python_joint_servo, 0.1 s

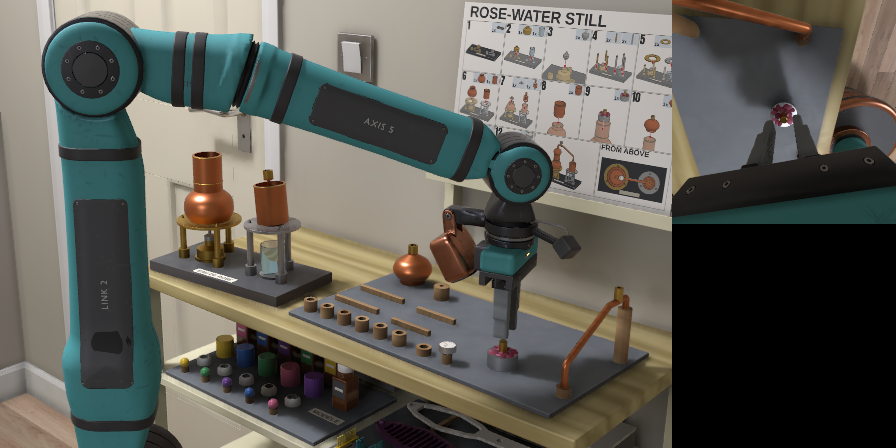R joints 34 -5 115 0 71 -149, 496 -291 70, 0 0 -100, -91 -42 0, 26. Camera -443 -1133 598, 58 76 -29, 80 -61 0
arm.servo_j([0.591, -0.093, 2.005, 0.003, 1.233, -2.601])
arm.gripper.move(0.026)

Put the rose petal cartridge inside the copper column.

arm.servo_j([0.588, -0.093, 2.006, 0.002, 1.230, -2.598])
